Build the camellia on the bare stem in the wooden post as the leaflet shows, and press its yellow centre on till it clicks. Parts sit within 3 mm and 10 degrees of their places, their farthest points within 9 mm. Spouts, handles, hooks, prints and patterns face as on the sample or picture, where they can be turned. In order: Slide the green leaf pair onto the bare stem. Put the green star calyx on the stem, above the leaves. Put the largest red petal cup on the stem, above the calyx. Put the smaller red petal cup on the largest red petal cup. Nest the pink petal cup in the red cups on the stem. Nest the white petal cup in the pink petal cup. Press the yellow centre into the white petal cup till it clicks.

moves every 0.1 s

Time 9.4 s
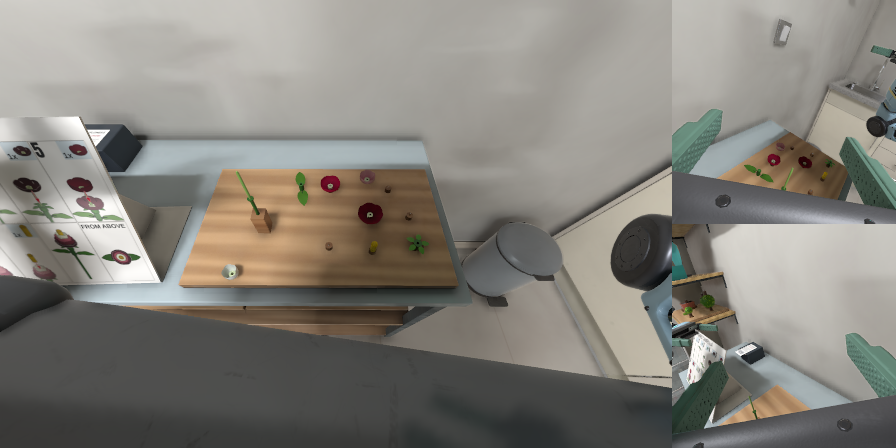C557 R533493306423507563563494577110e603561279 L419520311584507554554492416110e365581240

hold
B495500505
B482498517
B467496532
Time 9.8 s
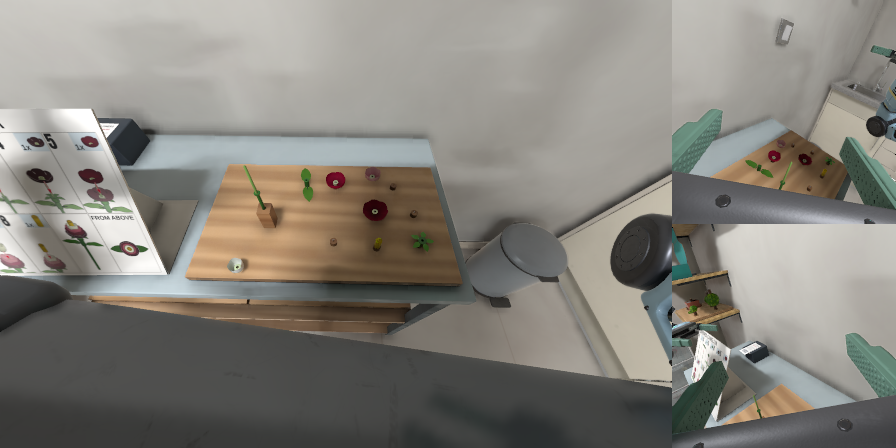C558 R533493306423507563563494577110e604561278 L419521311584507554554492416110e366581242

B456495542
B455496543
B462497536
B477498523
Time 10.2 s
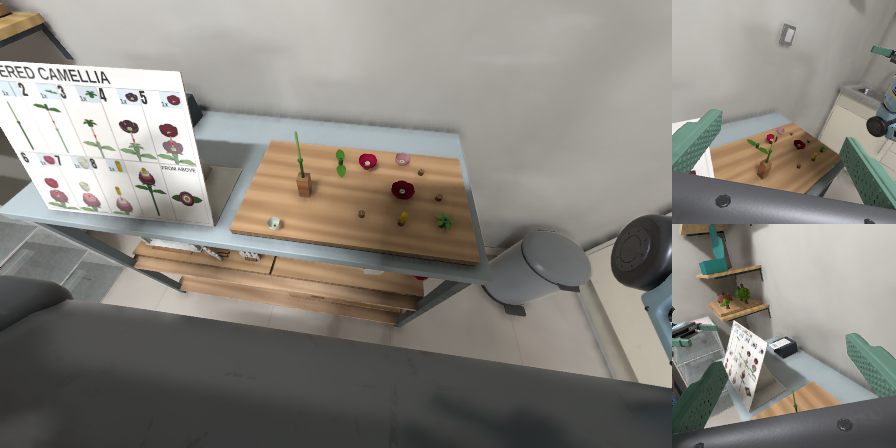C557 R533493306423506564563494577110e604561280 L419520311584507554554493416110e366581244

hold
hold
hold
hold
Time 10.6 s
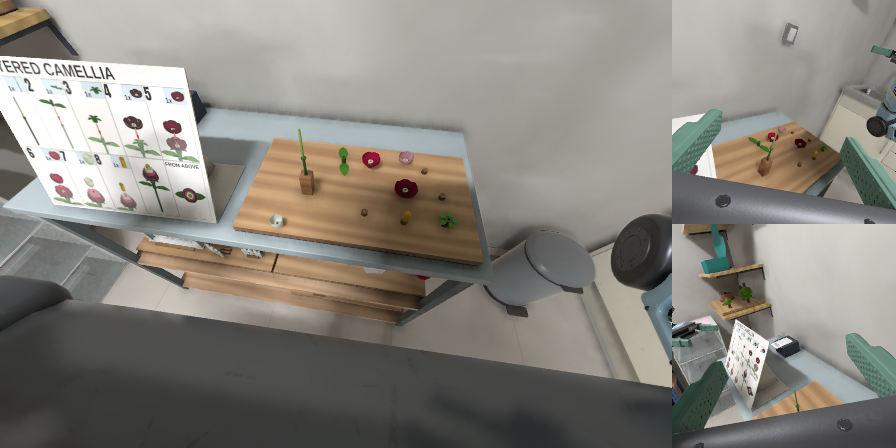C557 R533493306423507563563494577110e603561278 L419520311584507554554492416110e365581239

hold
hold
hold
hold
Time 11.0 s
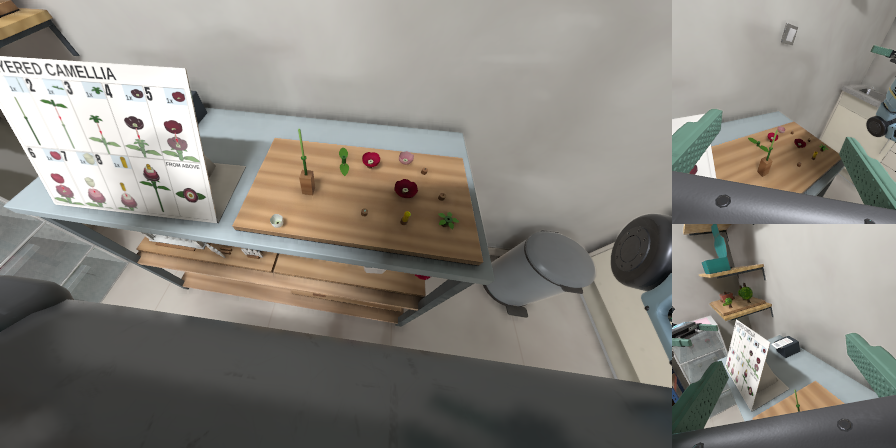C557 R533493306423507563563494577110e603561278 L419520311584507554554492416110e365581240

hold
R498505505499502500460
R495512511497504499460
R490521518494507498460
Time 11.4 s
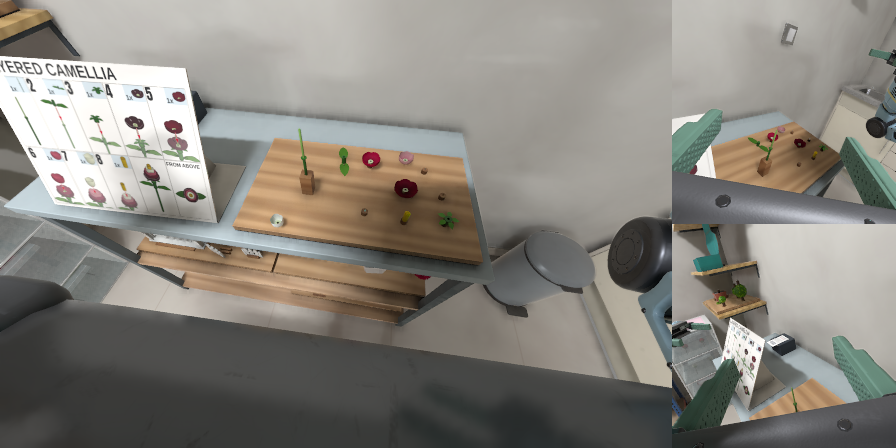C557 R531497309426509566566496575080e603562278 L419520311584507554554492416110e365581240

R487528525492510498463
R486532528490512497500
R486533529489513497500
R487532528489513497500
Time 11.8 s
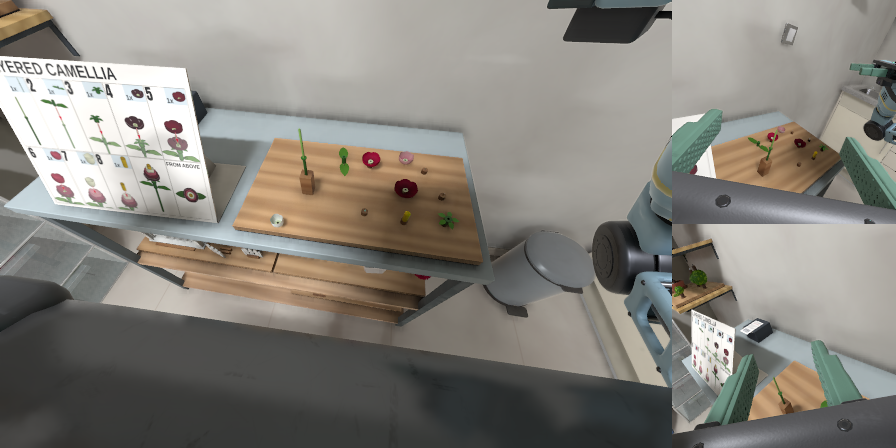C557 R525511322440523576579503561050e599564280 L419520311584507554554492416110e365581240

R488532527488514496500
R488530526488514496500
R488529525489514497500
R489530524489514497500
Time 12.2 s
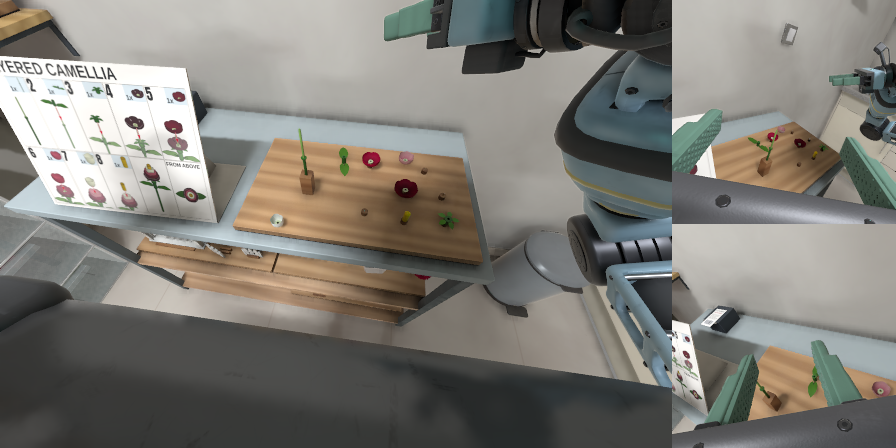C557 R520525333458540582590508542050e591563284 L419520311584507554554492416110e365581240

R489529523489513496500e489487509
R489529523488513496500e494476509
R489529523488514497500e493475509
R489529523489514497500e489476509
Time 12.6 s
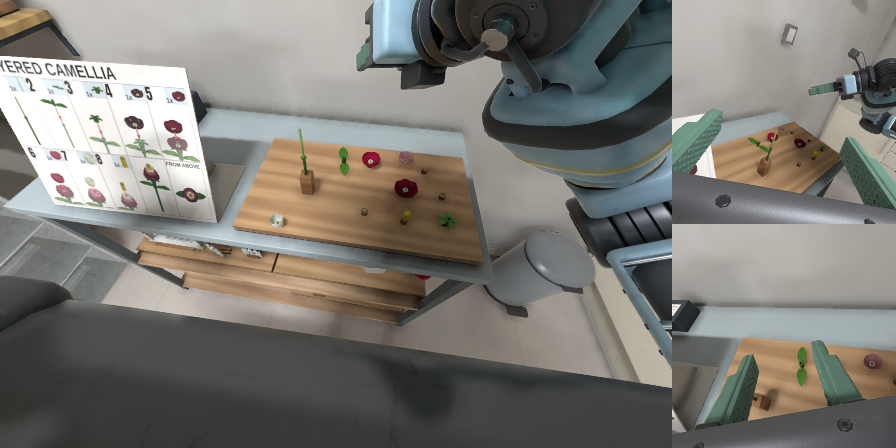C557 R514538344478557580597509521050e587555288 L419520311584507554554492416110e365581240

R489530523489513497500e485474509
R488531524489513497500e481474509
R487531524489513497500e473483509
R486533525488513497500e466487509
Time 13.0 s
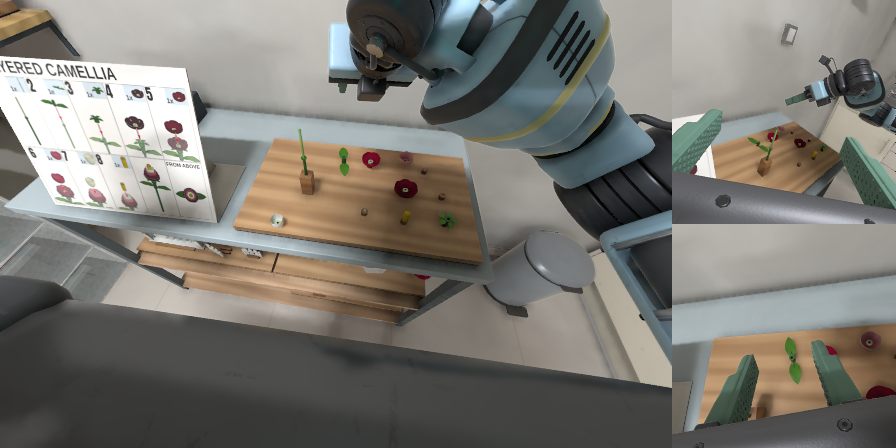C557 R509552355497570571600505499050e578545292 L419520311584507554554492416110e365581240

R485534526489513497500e462488508
R486532526491511497500e463494505
R486529523493508498500
R489522518496504499500
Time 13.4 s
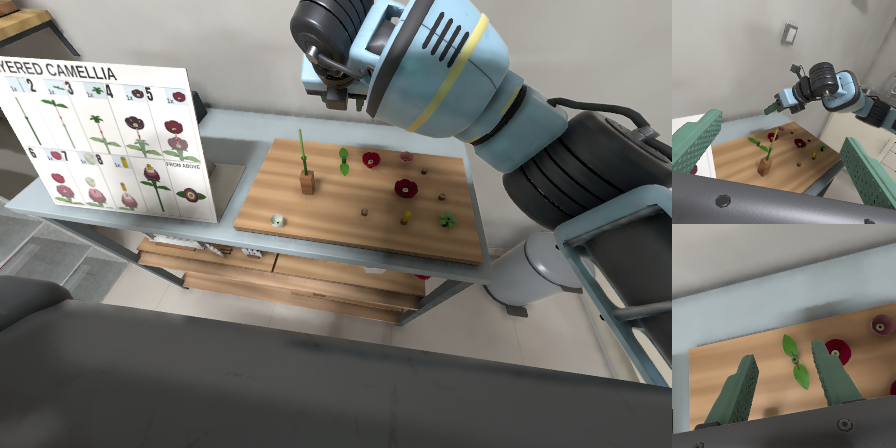C557 R503565366511579561598500483050e562542294 L419520311584507554554492416110e365581240

R492514511499501500500
R496506505
hold
R499500500
hold
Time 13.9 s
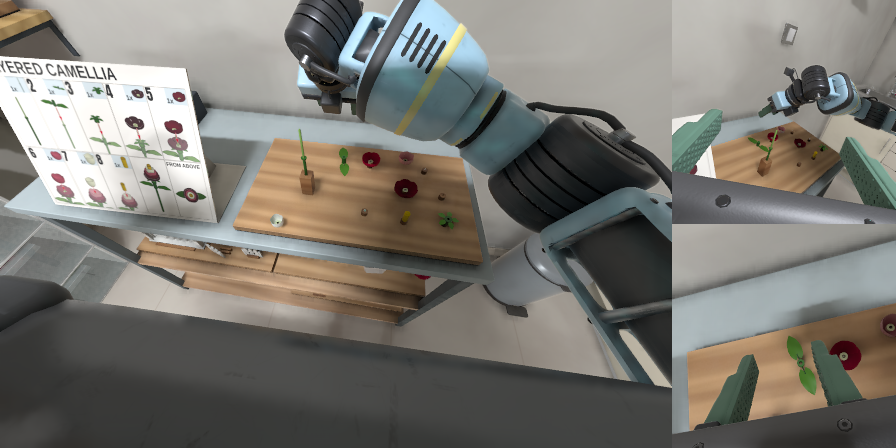C557 R502568368511579561598500482050e558543294 L419520311584507554554492416110e365581240

R500501500500500500478
R501507501
R502516502
R504527503
